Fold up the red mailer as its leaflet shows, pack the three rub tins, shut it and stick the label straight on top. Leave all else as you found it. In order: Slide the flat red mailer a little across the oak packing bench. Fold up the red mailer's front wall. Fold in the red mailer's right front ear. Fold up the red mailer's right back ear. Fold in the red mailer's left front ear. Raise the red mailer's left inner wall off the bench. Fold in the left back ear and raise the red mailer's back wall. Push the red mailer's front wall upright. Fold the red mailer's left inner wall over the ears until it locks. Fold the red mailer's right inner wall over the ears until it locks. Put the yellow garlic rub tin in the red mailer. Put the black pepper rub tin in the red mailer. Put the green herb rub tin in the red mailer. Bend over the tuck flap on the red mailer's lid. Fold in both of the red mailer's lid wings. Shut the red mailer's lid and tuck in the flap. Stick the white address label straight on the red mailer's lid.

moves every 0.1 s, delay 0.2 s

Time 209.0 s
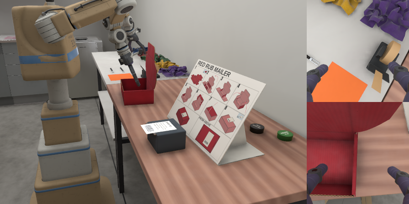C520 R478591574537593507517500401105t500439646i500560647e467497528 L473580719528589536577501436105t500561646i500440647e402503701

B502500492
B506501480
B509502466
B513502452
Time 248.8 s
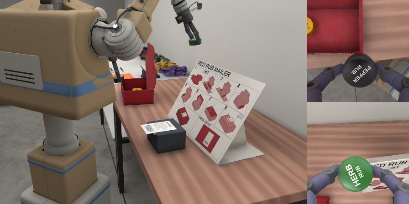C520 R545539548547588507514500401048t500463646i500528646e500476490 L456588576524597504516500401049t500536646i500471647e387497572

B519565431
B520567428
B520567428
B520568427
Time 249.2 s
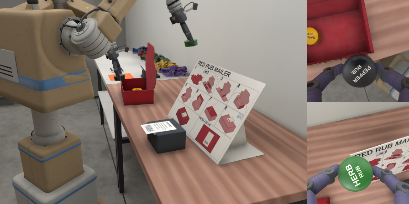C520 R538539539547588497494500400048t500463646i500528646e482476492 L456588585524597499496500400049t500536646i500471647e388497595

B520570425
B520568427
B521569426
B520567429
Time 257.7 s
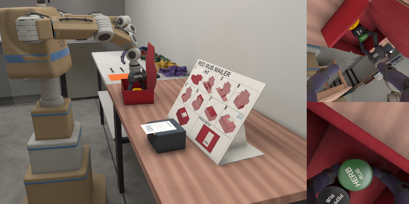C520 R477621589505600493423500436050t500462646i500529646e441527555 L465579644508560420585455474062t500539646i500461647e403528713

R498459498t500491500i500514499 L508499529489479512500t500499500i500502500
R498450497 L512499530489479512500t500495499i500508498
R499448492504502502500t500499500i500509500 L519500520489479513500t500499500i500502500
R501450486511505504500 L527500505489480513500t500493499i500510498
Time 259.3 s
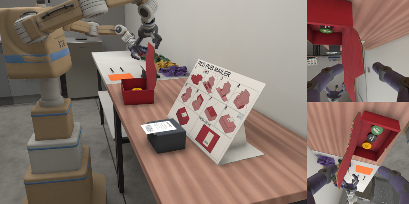C520 R495549573498576565406521473070t500456646i500543646e444500504 L483579656544541420587500548050t500534646i500468647e395542717

R501503529514506503500
R499502511507503501500
hold
hold
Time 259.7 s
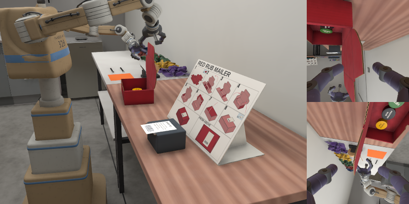C520 R497548586500563577404520483070t500456646i500543646e447508504 L483579656544541420588500548050t500534646i500468647e395542717

hold
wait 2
R497499498 L499498497
L499498496
hold
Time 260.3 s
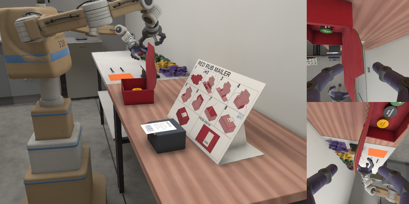C520 R497548586500563578404521483070t500456646i500543646e447509503 L483579656544541420588500548050t500534646i500468647e395542717

hold
hold
R498508511t500505500i500495500 L503503492500502500500t500495500i500505500
R498517523 L507507484500504500500
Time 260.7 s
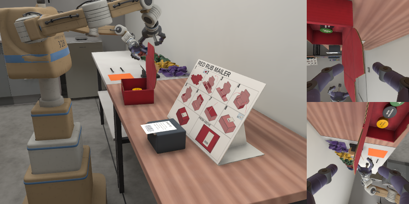C520 R497548586500563578404521483070t500456646i500543646e447509503 L484579655544541420588500548050t500534646i500468647e395543716

R499522528t500505500i500495500 L510508482500504500500t500494500i500505500
R499520526t500505500i500495500 L509507483500504500500t500494500i500505500
R498512516t500505500i500495500 L505503489t500494500i500506500
R497503505t500505500i500495500 Lt500494500i500505500
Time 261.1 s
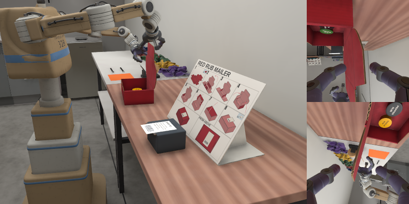C520 R498557597500563577404520483058t500463646i500538647e449514511 L487583648539540417590500543037t500527646i500473647e402543710

Rt500505500i500495500 L498497498t500494500i500506500
Rt500505500i500495500 Lt500494500i500506500
Rt500505500i500495500 Lt500494500i500506500
Rt500505500i500495500 Lt500494500i500506500
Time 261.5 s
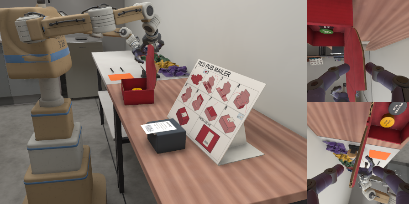C520 R497558598500563577404521483046t500469646i500532647e449515512 L488583647539541417591500542022t500519646i500480647e403543710

Rt500505500i500495500 Lt500494500i500506500
Rt500505500i500495500 Lt500494500i500506500
Rt500505500i500495500 Lt500494500i500506500
Rt500505500i500495500 Lt500494500i500506500
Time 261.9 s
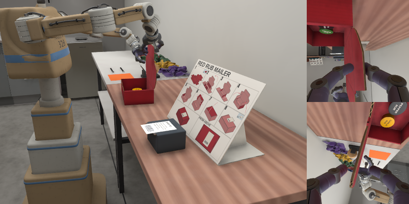C520 R497558598500563577404521483034t500475646i500526647e449515512 L488583647539541417591500542008t500511646i500487647e403543710

Rt500505500i500495500 Lt500495500i500506500
Rt500505500i500495500 Lt500494497i500509496
Rt500505500i500495500 Lt500483490i500526485
R498499498501500499500t500505500i500495500 Lt500472481i500539471
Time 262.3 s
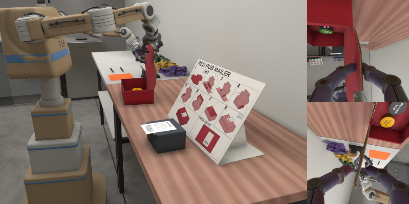C520 R497558598500563577404521483022t500482646i500520647e449515512 L488583648539541417591500542000t500507647i500491648e403543710

R497500498502500492500t500505500i500495500 Lt500470479i500542467
R495501498503500485500t500505500i500495500
R494501498504500481500t500505500i500495500
R494500498504500481500t500499500i500495500
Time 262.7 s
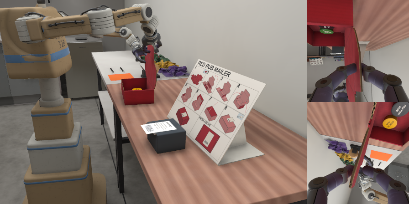C520 R497558598507561579407532484010t500488646i500514647e449518505 L488583647539541417591500542000t500505645i500493646e403543710

R492499498504500481500t500499500i500495500
R489500498504500481500i500495500
R488501497504500481500i500495500
R489501497504500481500t500507497i500492496
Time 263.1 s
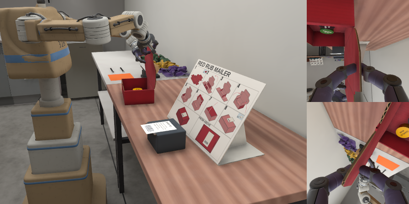C520 R494559598524552582420558486005t500487646i500509647e446524494 L488583647538541417591500542000t500505645i500492646e403543710

R489502497503500481500t500520490i500476485
R488504497503500481500t500530482i500463472
R488505497504500481500t500531480i500459467
R489506497504500481500t500530481i500459467
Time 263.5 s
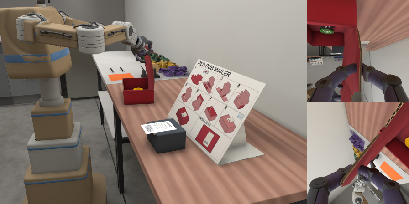C520 R490560597537540584439579489001t500489646i500507646e442532486 L488583647539541417591500542000t500505645i500492646e403543710

R490508497504500480500
R490510497504500480500i500459468
R491512497504500480500
R492514496504500480500
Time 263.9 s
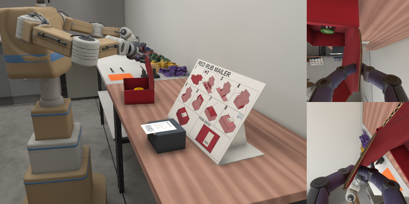C520 R486563596545524586464593493000t500490645i500506646e438542482 L488583647539541417591500542000t500505645i500492646e403543709

R494516496504501480500
R495517496504501480500i500463470
R497519496503501481500
R499520497503501481500
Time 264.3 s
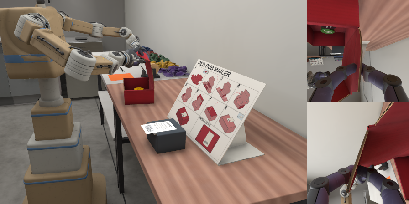C520 R483567596549504587493600499000t500490645i500503645e432554482 L488583647539541417591500542000t500505645i500492646e404543709

R502519497503501481500
R503519497503500480500
R505517497503500480500
R507516498503500481500
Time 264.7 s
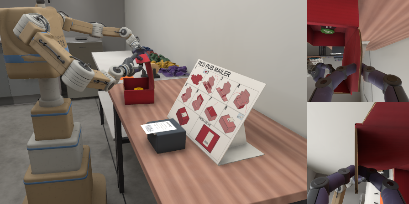C520 R484573596548486586521598504000t500491645i500504645e429564487 L488583647538541417591500542000t500505645i500492646e404543709

R509515498503500482500
R508513498503500484500
R501506497500501497500 L499498500
R494498495497500512500
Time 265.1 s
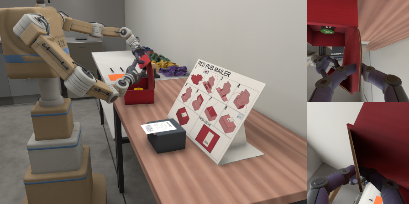C520 R487577597541468585548587509000t500491645i500504645e428572497 L488583647539541417591500542000t500505645i500492646e404543709

R491493494496500518500e504482476
R492490495496500519500e505480478
R493489496496499520500e505480481
R495488497497499520500e505480483
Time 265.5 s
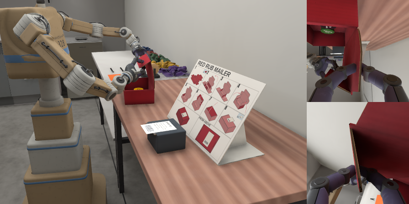C520 R485574596548481586529596505000t500491644i500504645e429566489 L488583647538541417591500542000t500505645i500492646e404543709

R497487497497499519500e506479487
R499487497496499519500e507477489
R501487498496500518500e509476492
R502488499497500517500
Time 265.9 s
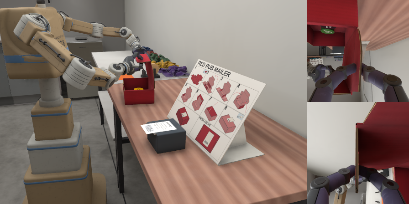C520 R484570596550499587501600500000t500491644i500504645e432557483 L488583647538540417591500542000t500505645i500492646e404543709

R502492498498500511500
hold
R500498498500500501500
hold
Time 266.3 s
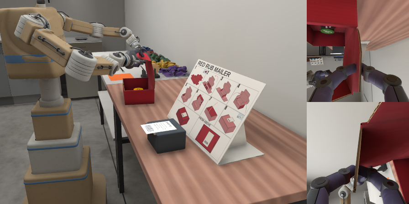C520 R485567596550510586485599497000t500491644i500504645e434551482 L488583647538540417591500542000t500505645i500492646e404543709

R499499499
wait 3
Rt500524486i500467476
Rt500511495i500485492
Rt500499500i500501500
Rt500497500i500502500
Rt500496500i500504500
Rt500486500i500518500
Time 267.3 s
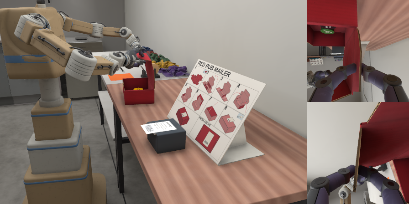C520 R484567596550510586485599497000t500489645i500506646e434551482 L488583647538541417591500542000t500505645i500492646e403544709

Rt500476500i500523501
Rt500481500i500519501
Rt500494500
hold
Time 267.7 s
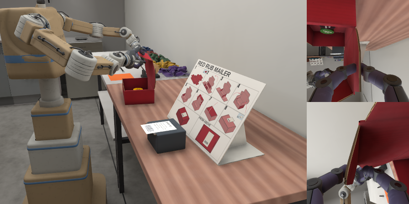C520 R485567596549510586485599497037t500470646i500523646e434551481 L488583648539541417591500542000t500505645i500493646e403543710

R498498499t500503501i500502500
R497497492
R495497484
R493497480500500501500
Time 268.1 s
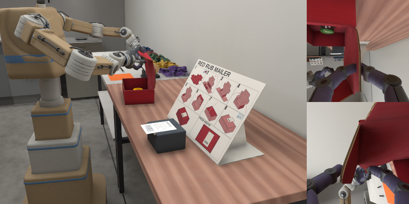C520 R484567596549510586485599497045t500468646i500530646e433551480 L488583648539541417591500542000t500505645i500493646e403543710

R492496479501500503500
R493496479502500509500
R494497479502500515500
R496498479502501517500
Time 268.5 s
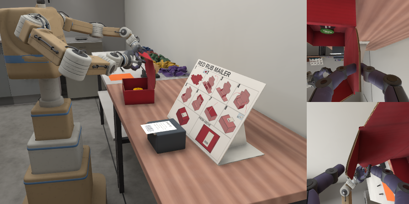C520 R482566587549511586481598498045t500469646i500530646e429548473 L488583648539541417591500542000t500505645i500493646e403543710

R498500479503501518500
R501501479503500518500
R503502479503500519500
R505503480503501518500
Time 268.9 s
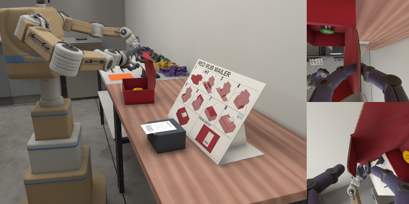C520 R481567578546520586456590503045t500469646i500530646e424542466 L488583648539541417591500542000t500505645i500493646e403543710

R507503480502501518500
R506503481502501518500
R507503481503501518500
R507504481503501518500
